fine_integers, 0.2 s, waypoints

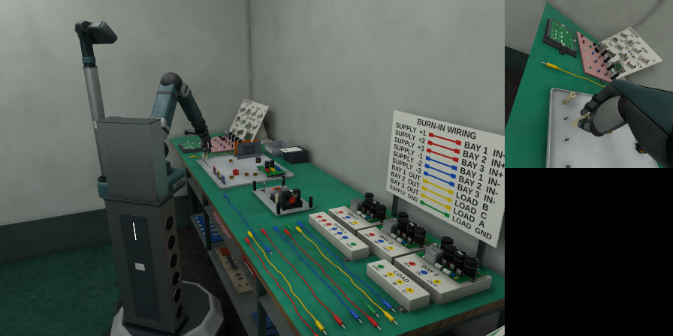R 640 28 882, 1 0 -100, 100 2 1, 6, tips 15 34 124, 21 55 126, 4 55 125. Base. Camera -1328 -917 1527, 90 30 -33, 31 -95 -3
63958,2776,88157,21936,22427,55,561,1498,3442,12409,2100,5538,12572,367,5468,12494,0,0,0

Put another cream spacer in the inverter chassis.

61520,-1545,88695,22797,21593,-18,0,1626,4083,12277,2053,5061,12404,379,5338,12442,-1,0,1
